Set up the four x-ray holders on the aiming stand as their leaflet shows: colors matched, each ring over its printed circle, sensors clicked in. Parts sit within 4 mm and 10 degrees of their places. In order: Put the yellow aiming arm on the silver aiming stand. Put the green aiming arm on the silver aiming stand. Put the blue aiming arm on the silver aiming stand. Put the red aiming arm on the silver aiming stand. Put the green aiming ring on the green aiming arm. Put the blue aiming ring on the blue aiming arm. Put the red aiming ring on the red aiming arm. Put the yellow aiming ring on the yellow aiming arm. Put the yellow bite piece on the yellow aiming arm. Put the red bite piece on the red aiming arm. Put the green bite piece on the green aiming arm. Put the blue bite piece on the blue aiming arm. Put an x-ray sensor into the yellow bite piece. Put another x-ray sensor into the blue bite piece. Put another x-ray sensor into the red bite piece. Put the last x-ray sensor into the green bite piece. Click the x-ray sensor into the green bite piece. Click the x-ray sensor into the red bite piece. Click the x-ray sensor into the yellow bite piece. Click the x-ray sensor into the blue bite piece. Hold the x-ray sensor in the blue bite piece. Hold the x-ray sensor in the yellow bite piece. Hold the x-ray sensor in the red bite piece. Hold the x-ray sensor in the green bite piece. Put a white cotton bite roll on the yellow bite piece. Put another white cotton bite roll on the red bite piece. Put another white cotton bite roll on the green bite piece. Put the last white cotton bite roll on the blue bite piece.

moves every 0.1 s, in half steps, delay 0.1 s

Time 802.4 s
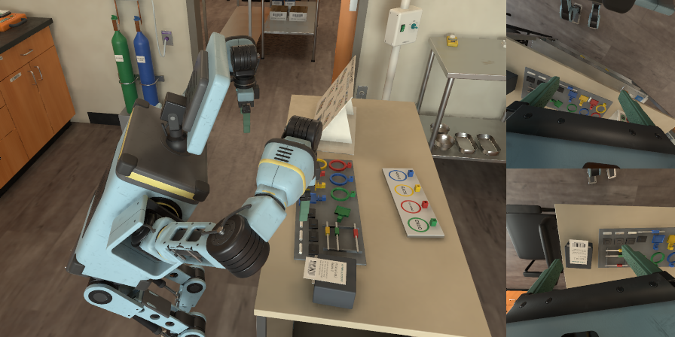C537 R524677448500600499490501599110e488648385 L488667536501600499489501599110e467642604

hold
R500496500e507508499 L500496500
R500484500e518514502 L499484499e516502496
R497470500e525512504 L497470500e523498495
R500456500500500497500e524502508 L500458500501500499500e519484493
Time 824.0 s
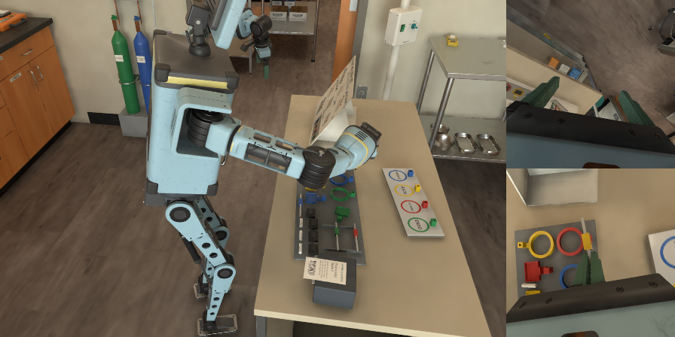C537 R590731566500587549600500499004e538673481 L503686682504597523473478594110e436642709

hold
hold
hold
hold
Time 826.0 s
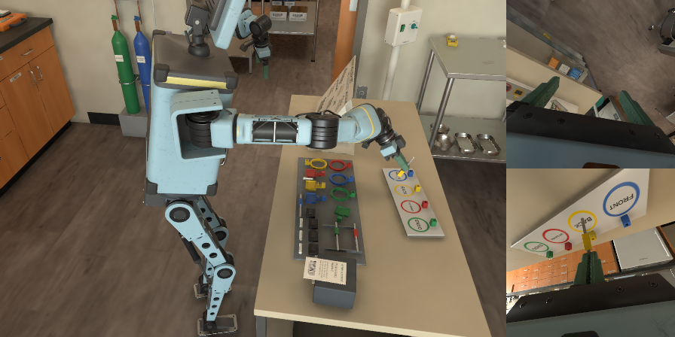C537 R633717540566572480529500596004e543655501 L503686681504597524473478594110e436641709

R546490487496458460500
R530498494497472473500
R517502495499484484500
R507502499502492493500e499502493
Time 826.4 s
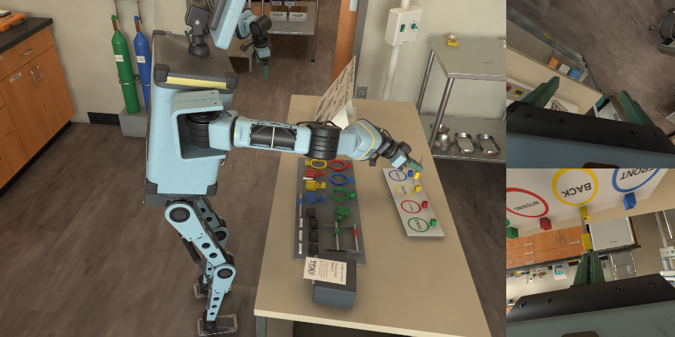C537 R642715537585552497504501600004e542657491 L503686681504597524473478594110e436641709

hold
R501500501
R500502500500500500500
hold
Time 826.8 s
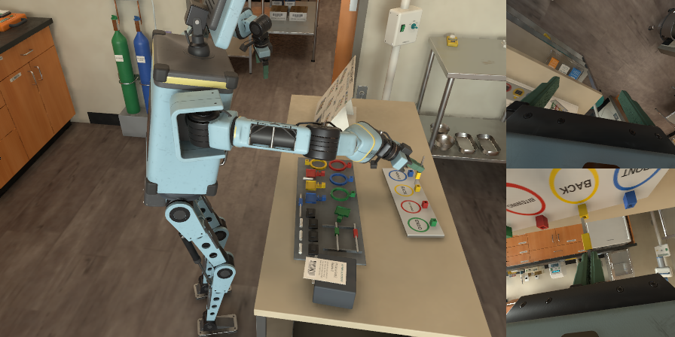C537 R642715537586551499501500600004e542657490 L503686681504597524473478594110e436641709

hold
hold
R500500500499500496500
R501500501499498493500
R501500501499496487500
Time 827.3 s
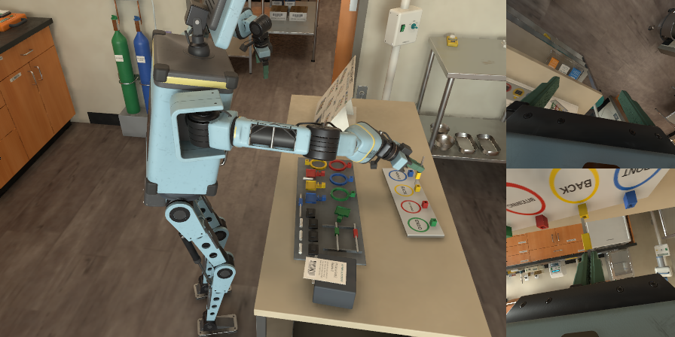C537 R642715537587549499501500600004e542657490 L503686681504597524473478594110e436641709

R503498500499496482500
R501498501499496479500
R503498503499496476500
R503498503499496476500
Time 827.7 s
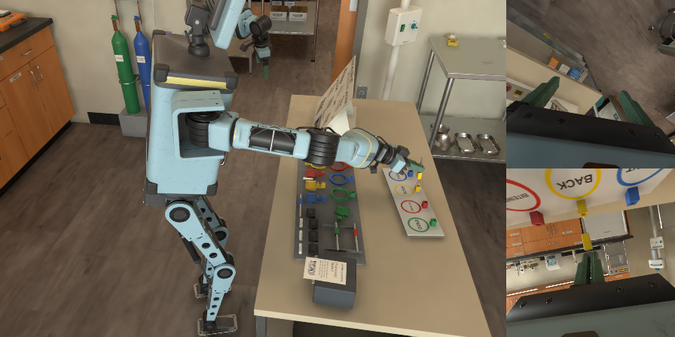C537 R643715537592539501499501600004e541661488 L503686681504597524473478594110e436641709

R501500501501496477500
R501498501501496480500e497516500
R500500500500498486500
R500502500500500492500
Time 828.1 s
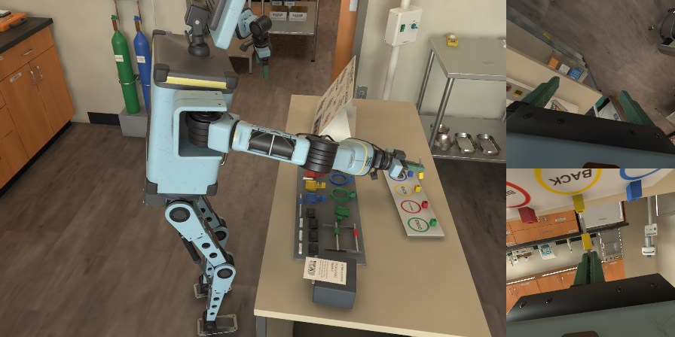C537 R643715537597524503496502600004e540666488 L503686681504597524473478594110e436641709

R500510500
R500518500
R499522501
R499524501
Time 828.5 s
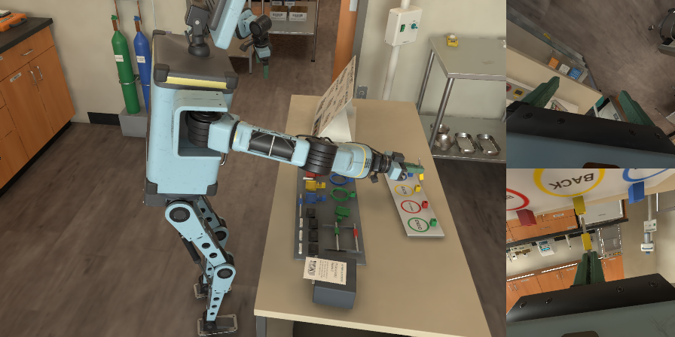C537 R643717537598520503496502600004e540669489 L503686681504597524473478594110e436641709

R500522500
R500518500
R497514500
hold
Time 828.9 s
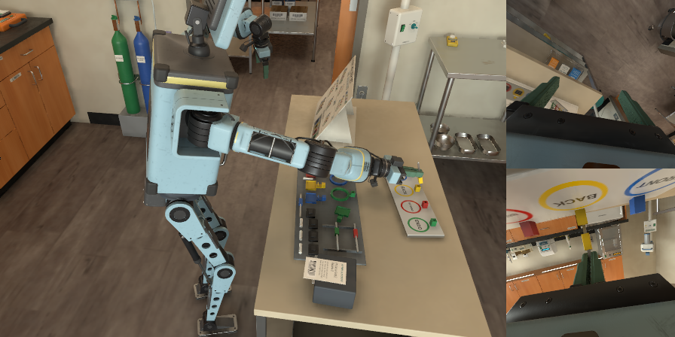C537 R643721537598519503496502600004e540672490 L503686681504597524473478594110e436641709

hold
hold
R496506501501498504518
hold
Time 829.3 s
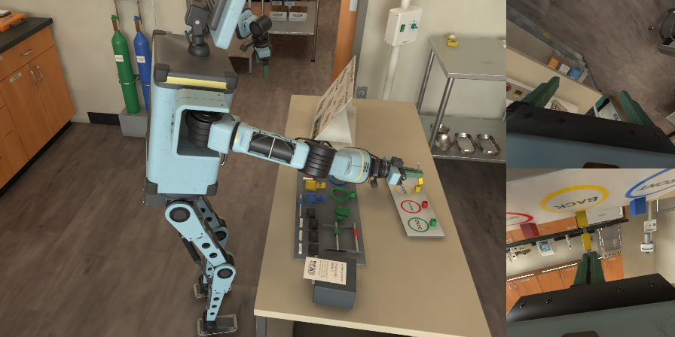C537 R644722537598518503496502600004e540673491 L503686681504597524473478594110e436641709

R497500500500500503500
hold
hold
hold
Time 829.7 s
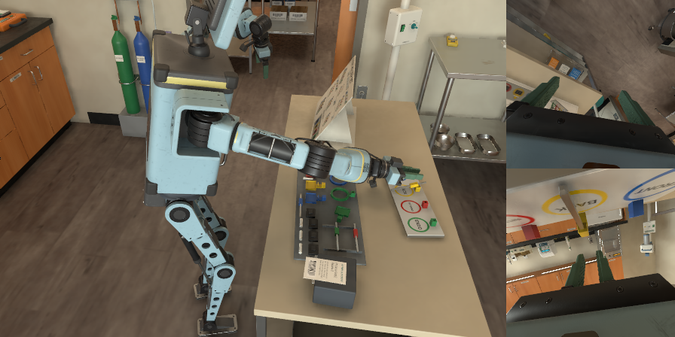C537 R643722537598520504496502600022e540672490 L503686681504597524473478594110e436641709

R500496500
R500490500
R501482499
R500476497497500500500
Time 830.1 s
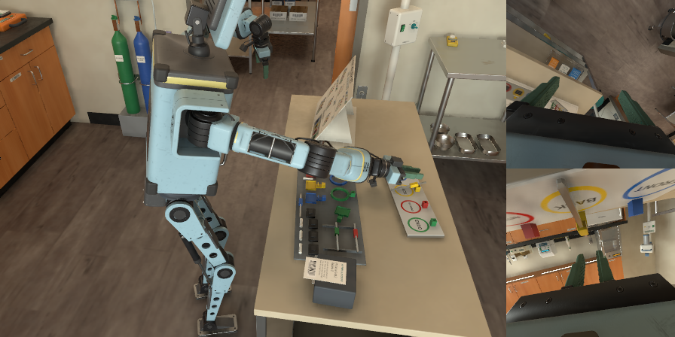C537 R643721537598520504495502600022e540672490 L503686681504597524473478594110e436641709

R499472499484498501500e506468495
R500474500467494503503e508458500
R500482503445486508500e508452506
R499490501426482512500e506460503
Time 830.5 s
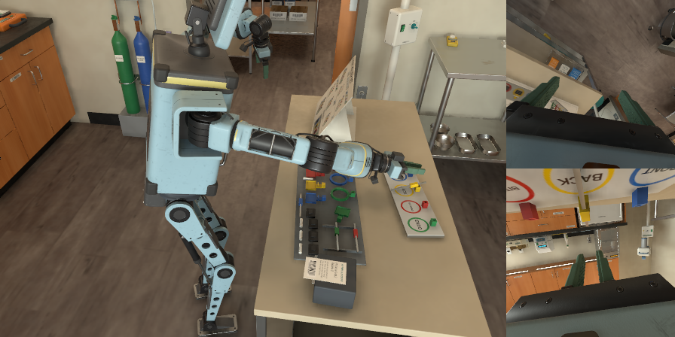C537 R643715537598521503493514599025e541666488 L503686681504597524473478594110e436642709

R497496500413476513500e505458511
R496508498406472514504
R499502499405468513500e506442533
R497508500405466516500
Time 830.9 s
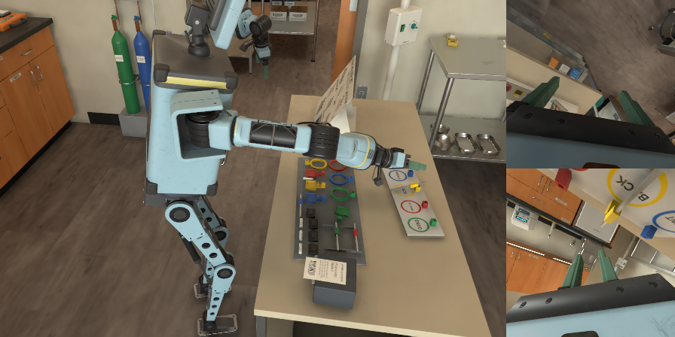C537 R642714537595532503475567570029e542656491 L503686681504597524473478594110e436641709

R497504497410466516500
R497502497418464515503
R496506498422462513500
R497508500422460513500
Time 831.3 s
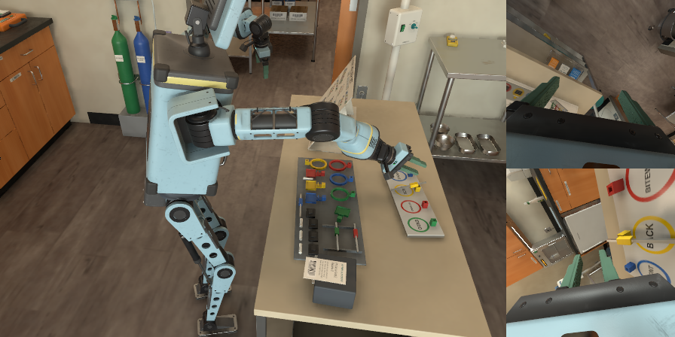C537 R642715537590543503457590505032e543645499 L503686681504597524473478594110e436641709

R497510500423460515500
R497512500426458515500
R496516498427456513504
R496518498430454514500
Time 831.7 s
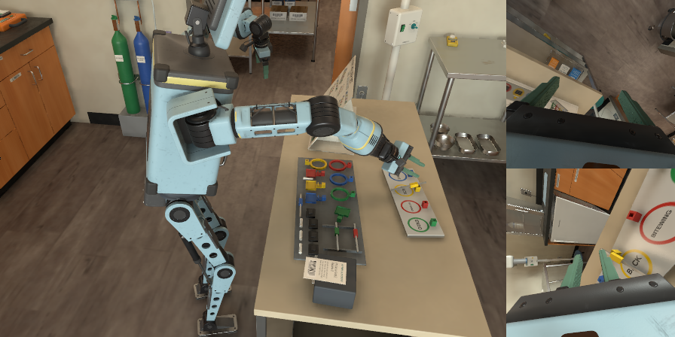C537 R641717537585553501457571444032e543643501 L503686681504597524473478594110e436641709

R494520500432452515500
R497518500436452514500
R497518500439452514500
R497514500450460511500e501512499
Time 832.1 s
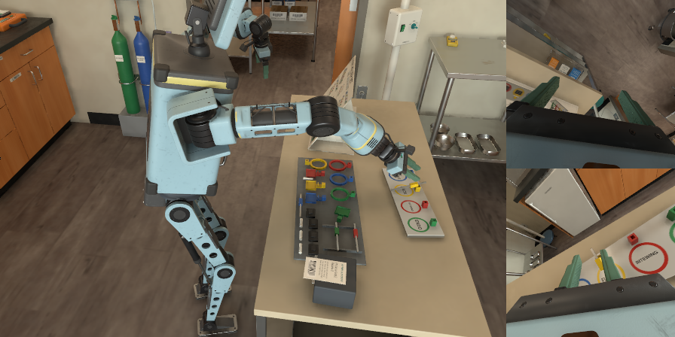C537 R640721537579561501479528406036e543644503 L503686681504597524473478594110e436641709

R497508500467474506500e500512492
R499506499481486504500e502512490
R500500500491492503500
hold
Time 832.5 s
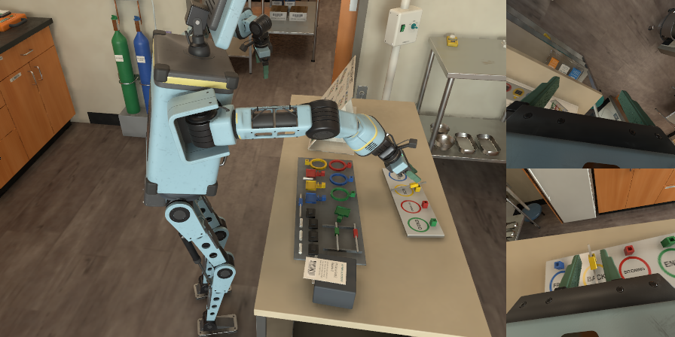C537 R640723537576565500499501400036e543647502 L503686681504597524473478594110e436642709

hold
hold
R500502500
hold
hold
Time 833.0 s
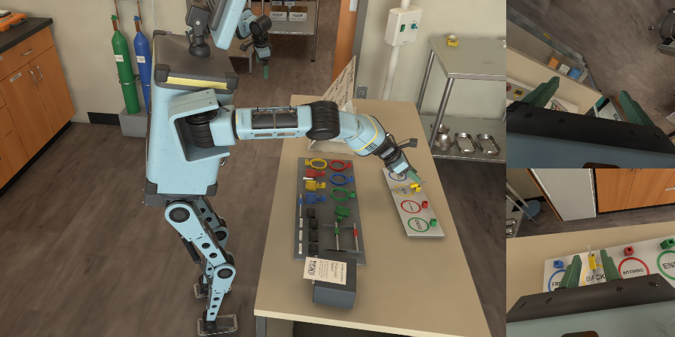C537 R640723537575566500500500400036e543647502 L503686681504597524473478594110e436642709

hold
R503500503500500497494e499510493
R504500504502498496500e499516490
R504506502502498496500e500516492
R504512502e500520494
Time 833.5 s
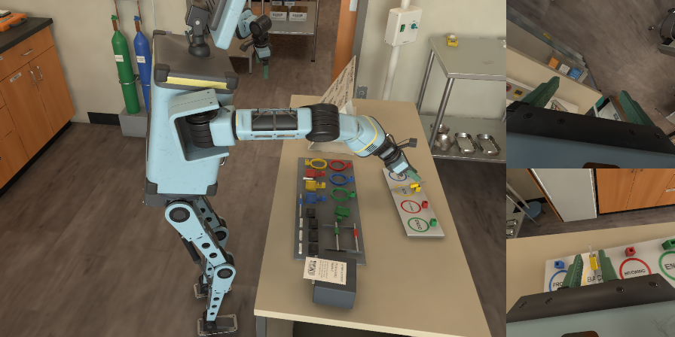C537 R640723538576565501501500400030e543649501 L503686681504597524473478594110e436641709

R500524503501500499500e500530494
R501524501e499534493
R500530500e499538493
R500532500e500538494
